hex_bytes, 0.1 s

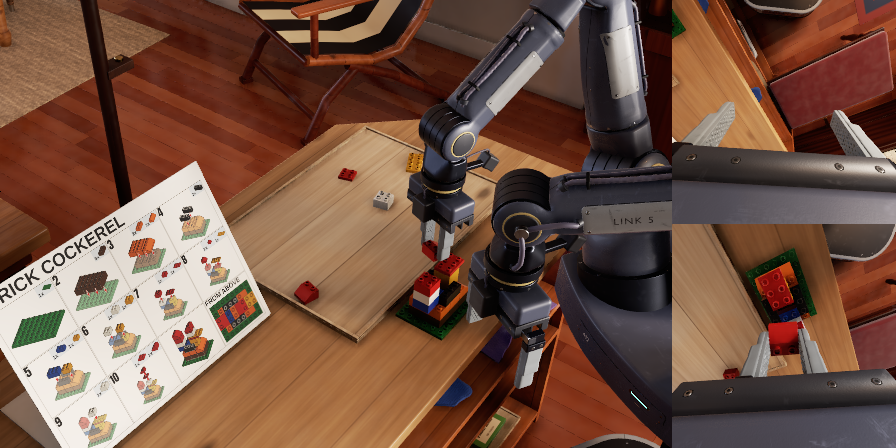R 172 929 1074, 0 100 0, 56 0 -83, 31. L 215 816 751, 0 100 0, 38 0 -92, 110. Base. Camera 1084, 1 64 77, 100 -1 0

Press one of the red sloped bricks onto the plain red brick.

7AB82A82280B7F972FFFA800800800800800800000800800800
